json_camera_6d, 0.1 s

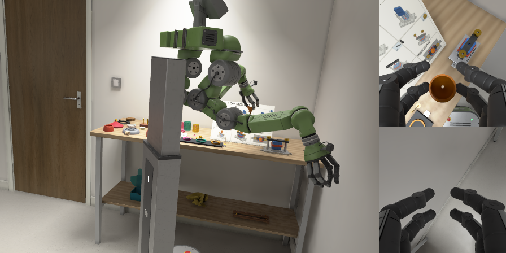R 506 203 1071, 35 93 -11, -89 29 -35, 22, tips 18 -19 147, 18 19 147, -18 19 147, -18 -19 147. L 403 -132 1878, 43 80 41, 39 24 -89, 38, tips 18 27 147, 18 -27 147, -18 -27 147, -18 27 146. Base. Camera 544, 8 -97 -22
{"right": {"position": [0.506, 0.203, 1.071], "rotation": [0.290, -0.221, -0.931, -0.891, 0.293, -0.347], "gripper": 0.022, "thumb": [0.018, -0.019, 0.147], "index": [0.018, 0.019, 0.147], "middle": [-0.018, 0.019, 0.147], "ring": [-0.018, -0.019, 0.147]}, "left": {"position": [0.403, -0.132, 1.878], "rotation": [0.811, -0.546, 0.210, 0.394, 0.243, -0.887], "gripper": 0.038, "thumb": [0.018, 0.027, 0.147], "index": [0.018, -0.027, 0.147], "middle": [-0.018, -0.027, 0.147], "ring": [-0.018, 0.027, 0.146]}, "base": [0.000, 0.000, 0.000]}

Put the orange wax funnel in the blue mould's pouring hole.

{"right": {"position": [0.506, 0.201, 1.072], "rotation": [0.289, -0.225, -0.931, -0.891, 0.292, -0.347], "gripper": 0.022, "thumb": [0.018, -0.019, 0.147], "index": [0.018, 0.020, 0.147], "middle": [-0.018, 0.018, 0.147], "ring": [-0.018, -0.020, 0.147]}, "left": {"position": [0.402, -0.133, 1.880], "rotation": [0.810, -0.547, 0.212, 0.394, 0.240, -0.887], "gripper": 0.038, "thumb": [0.018, 0.027, 0.147], "index": [0.018, -0.027, 0.147], "middle": [-0.018, -0.025, 0.146], "ring": [-0.018, 0.024, 0.146]}, "base": [0.000, -0.001, -0.004]}
